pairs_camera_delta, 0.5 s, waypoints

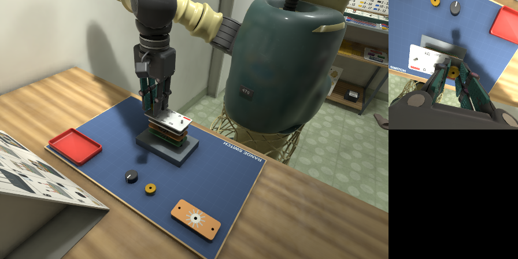R -100 -68 600, -10 76 65, -86 -39 33, 22. Camera 1291, 10 -75 -65

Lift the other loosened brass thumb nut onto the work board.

position x=+1 y=-2 z=-2 rotation rx=+4.3 ry=-32.6 rz=-28.1 grip=-21
